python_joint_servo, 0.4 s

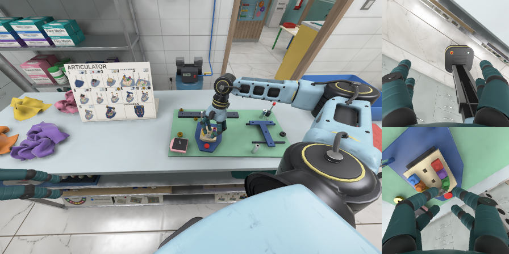R joints 75 83 -85 113 -81 81 13, 381 -328 94, -11 22 -97, -96 -27 4, 22, tips 19 -19 131, 19 19 131, -19 18 131, -19 -19 131. L joints 125 65 -100 128 -66 98 -27, 350 216 275, 0 0 -100, 0 -100 0, 112, tips 19 66 131, 19 -66 131, -19 -66 131, -19 66 131. Torso joints 738. Base. Head -33 50. Camera 117 -43 574, 54 -35 -76, -55 -84 0
right.servo_j([1.315, 1.452, -1.485, 1.978, -1.413, 1.410, 0.220])
right.gripper.move(0.022)
right.move_thumb(0.019, -0.019, 0.131)
right.move_index(0.019, 0.019, 0.131)
right.move_middle(-0.019, 0.018, 0.131)
right.move_ring(-0.019, -0.019, 0.131)
left.servo_j([2.174, 1.133, -1.751, 2.228, -1.144, 1.707, -0.468])
left.gripper.move(0.112)
left.move_thumb(0.019, 0.066, 0.131)
left.move_index(0.019, -0.066, 0.131)
left.move_middle(-0.019, -0.066, 0.131)
left.move_ring(-0.019, 0.066, 0.131)
torso.move(0.738)
base.move(0.000, 0.000, 0.000)
head.move(-0.580, 0.868)

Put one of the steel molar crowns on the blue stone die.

right.servo_j([1.328, 1.456, -1.470, 1.983, -1.401, 1.435, 0.225])
right.gripper.move(0.021)
right.move_middle(-0.019, 0.019, 0.131)
